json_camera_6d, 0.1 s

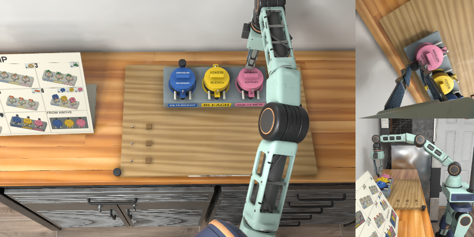R 246 -196 1311, 0 42 91, -19 89 -41, 25. Base. Camera 1239, 1 -42 -91
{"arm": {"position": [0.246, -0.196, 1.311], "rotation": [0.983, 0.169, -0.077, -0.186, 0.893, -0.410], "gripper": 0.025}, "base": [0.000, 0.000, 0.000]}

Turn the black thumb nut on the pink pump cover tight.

{"arm": {"position": [0.245, -0.197, 1.311], "rotation": [0.979, 0.186, -0.079, -0.202, 0.892, -0.405], "gripper": 0.016}, "base": [0.000, 0.000, 0.000]}
